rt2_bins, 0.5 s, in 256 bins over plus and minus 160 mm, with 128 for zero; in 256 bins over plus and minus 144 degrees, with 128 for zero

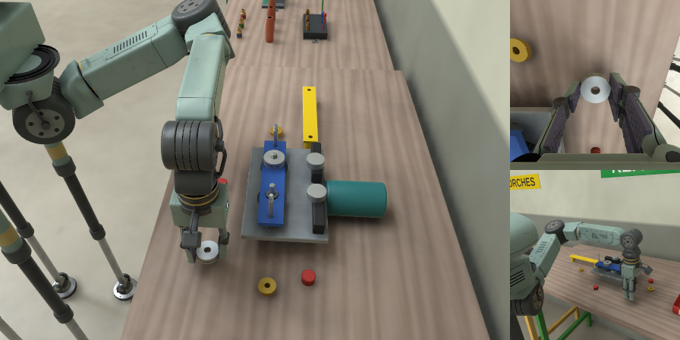R 585 -229 47, 0 0 -100, -100 0 0, 41. Base. Camera 708 -646 670, -6 70 -71, 100 7 -1

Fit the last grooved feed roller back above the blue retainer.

0 153 150 207 128 128 128 176 128 128 128
